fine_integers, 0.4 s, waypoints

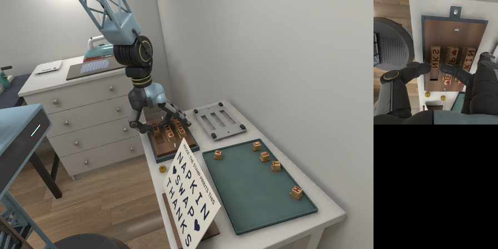R 482 266 48, 4 4 -100, 97 23 4, 20, tips 0 -23 158, 30 109 170, 0 20 160, -30 109 170. Base. Camera 583 -400 502, 1 82 -57, 99 -9 -12
48191,26620,4791,19432,24629,840,1991,0,-2272,15808,3034,10858,16993,0,2049,16011,-3034,10869,16971,0,0,0

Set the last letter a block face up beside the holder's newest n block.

49986,25127,7667,19435,24626,843,1797,0,-2252,15812,3034,11844,16244,0,1938,16009,-3034,11849,16239,-10,5,-2
